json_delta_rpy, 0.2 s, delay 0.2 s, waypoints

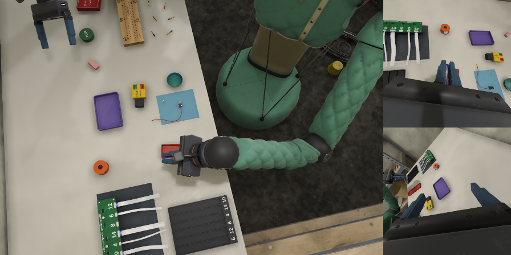R 623 -650 189, 69 48 -54, 31 -87 -38, 110. L 786 -173 134, 29 -67 -68, -92 -39 0, 8. Camera 886 -42 1000, -25 -12 -96, -46 89 0

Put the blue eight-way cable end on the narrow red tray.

{"right": {"position": {"x": 0.1, "y": 0.0, "z": -0.1}, "rotation": {"roll": -0.1, "pitch": 0.0, "yaw": 0.0}}, "left": {"position": {"x": -47.1, "y": 3.5, "z": -1.5}, "rotation": {"roll": 0.7, "pitch": 0.6, "yaw": -4.3}, "grip": 0.00}}
